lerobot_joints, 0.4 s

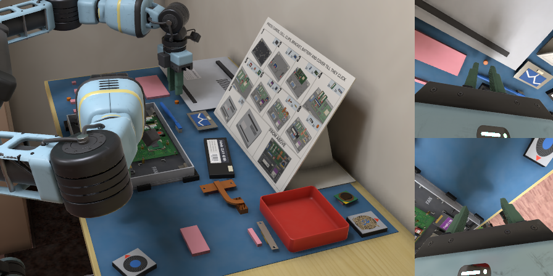R joints 137 51 -101 133 -82 84 -68, 381 -195 74, 0 0 -100, -53 -85 0, 72. L joints 125 34 -94 68 -87 89 50, 640 267 47, 0 1 -100, 27 -96 -1, 24. Torso joints 338. Base. Camera 229 -1154 734, 29 82 -50, 94 -33 1
{"right_j1.pos": 137.5, "right_j2.pos": 51.1, "right_j3.pos": -100.5, "right_j4.pos": 132.7, "right_j5.pos": -81.5, "right_j6.pos": 84.4, "right_j7.pos": -67.6, "right_grip.pos": 66, "left_j1.pos": 124.5, "left_j2.pos": 33.7, "left_j3.pos": -93.9, "left_j4.pos": 67.7, "left_j5.pos": -87.2, "left_j6.pos": 88.9, "left_j7.pos": 49.7, "left_grip.pos": 22, "t1.pos": 338.5, "forward.pos": 0.0, "left.pos": 0.0, "turn_left.pos": 0.0}

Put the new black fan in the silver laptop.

{"right_j1.pos": 138.3, "right_j2.pos": 71.1, "right_j3.pos": -102.4, "right_j4.pos": 133.8, "right_j5.pos": -83.9, "right_j6.pos": 88.8, "right_j7.pos": -64.1, "right_grip.pos": 66, "left_j1.pos": 124.0, "left_j2.pos": 33.6, "left_j3.pos": -94.1, "left_j4.pos": 67.5, "left_j5.pos": -87.3, "left_j6.pos": 88.6, "left_j7.pos": 49.6, "left_grip.pos": 22, "t1.pos": 341.8, "forward.pos": 0.0, "left.pos": 0.0, "turn_left.pos": 0.0}
